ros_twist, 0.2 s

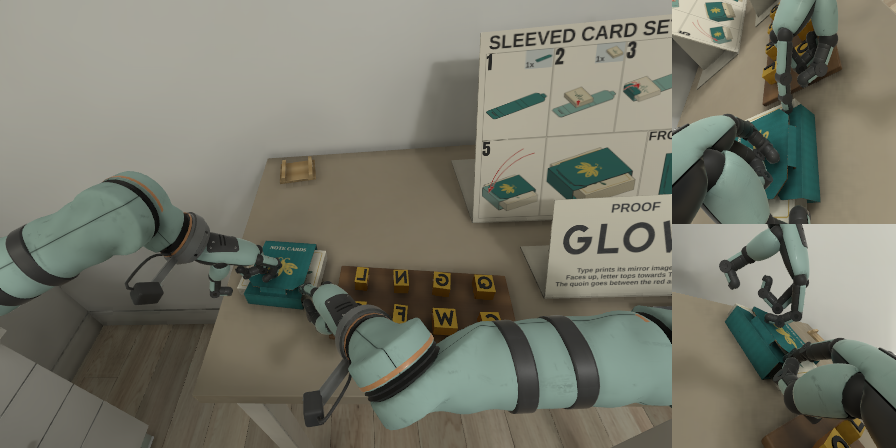R 421 179 12, 13 33 -94, 70 64 32, 0, tips 28 66 80, 24 94 102, 5 34 54. L 427 299 34, -6 6 -100, -70 71 9, 28, tips 13 -11 90, 13 -68 91, 5 -37 62. Base. Head 22 30. Camera 224 35 440, 63 32 -70, 36 -93 -10

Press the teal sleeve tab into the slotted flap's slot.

right_twist: {linear: {x: -0.005, y: -0.004, z: 0.003}, angular: {x: 0.00, y: 0.00, z: 0.00}}
right_gripper: {position: 0.000}
right_thumb: {thumb_x: 0.000, thumb_y: 0.000, thumb_z: 0.000}
right_index: {index_x: 0.000, index_y: 0.000, index_z: 0.000}
right_middle: {middle_x: 0.000, middle_y: 0.000, middle_z: 0.000}
left_twist: {linear: {x: -0.009, y: 0.000, z: -0.007}, angular: {x: 0.00, y: 0.00, z: 0.00}}
left_gripper: {position: 0.029}
left_thumb: {thumb_x: 0.000, thumb_y: 0.000, thumb_z: 0.000}
left_index: {index_x: 0.000, index_y: 0.000, index_z: 0.000}
left_middle: {middle_x: 0.000, middle_y: 0.000, middle_z: 0.000}
cmd_vel: {linear: {x: 0.000, y: 0.000}, angular: {z: 0.00}}
head: {pan: 0.00, tilt: 0.00}
